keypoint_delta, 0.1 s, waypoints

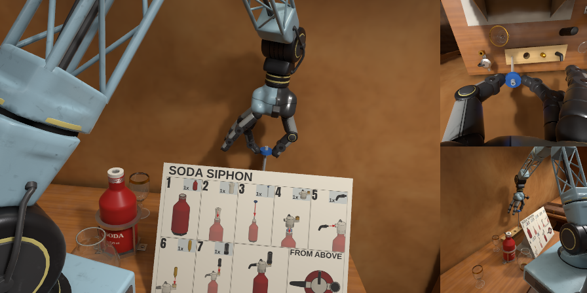R 152 390 836, -2 100 2, -99 -2 15, 28, tips 0 -28 175, 30 107 170, 0 23 178, -30 107 170. Camera 632, 3 43 90, 100 -7 0

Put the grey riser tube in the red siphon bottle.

R489481496485500503513501498t500511496i500495504m500483494r500494504
